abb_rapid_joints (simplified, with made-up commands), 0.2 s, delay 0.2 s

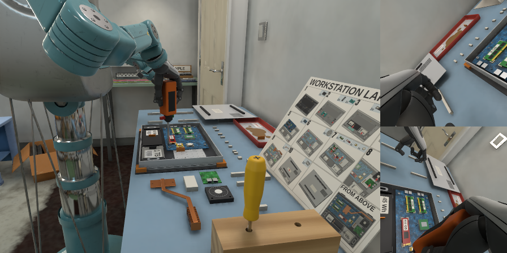R joints 34 47 -67 132 27 -65 34, 332 -98 179, 3 0 -100, 72 69 2, 34, tips 25 20 125, 19 71 125, 4 68 125. L joints 9 56 -50 121 7 -57 61, 352 245 90, 1 0 -100, -100 10 -1, 28, tips 16 -17 107, 16 -77 108, 6 -43 74. Torso joints 465. Base. Camera 261 -908 348, 16 94 -30, 99 -17 0
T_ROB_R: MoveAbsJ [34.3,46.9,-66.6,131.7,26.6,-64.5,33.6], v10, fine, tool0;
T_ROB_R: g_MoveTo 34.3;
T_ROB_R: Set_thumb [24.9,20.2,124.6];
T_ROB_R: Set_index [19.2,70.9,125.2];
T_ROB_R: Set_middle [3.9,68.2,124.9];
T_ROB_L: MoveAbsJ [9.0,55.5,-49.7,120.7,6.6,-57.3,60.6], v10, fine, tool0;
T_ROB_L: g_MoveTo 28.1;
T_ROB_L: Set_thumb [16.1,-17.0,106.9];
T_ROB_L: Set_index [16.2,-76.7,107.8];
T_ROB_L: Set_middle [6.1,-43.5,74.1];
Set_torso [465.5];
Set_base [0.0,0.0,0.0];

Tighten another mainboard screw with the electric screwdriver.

T_ROB_R: MoveAbsJ [35.6,45.1,-66.0,133.1,27.0,-68.1,34.8], v80, fine, tool0;
T_ROB_R: g_MoveTo 19.9;
T_ROB_R: Set_thumb [19.8,49.2,116.4];
T_ROB_R: Set_index [19.9,50.2,119.2];
T_ROB_R: Set_middle [4.0,61.8,122.6];
T_ROB_L: MoveAbsJ [9.0,55.6,-49.7,120.7,6.6,-57.2,60.7], v10, fine, tool0;
T_ROB_L: g_MoveTo 27.9;
T_ROB_L: Set_thumb [16.1,-16.7,106.9];
T_ROB_L: Set_index [16.3,-77.1,108.0];
T_ROB_L: Set_middle [6.1,-44.0,73.5];
Set_base [0.1,0.0,0.0];
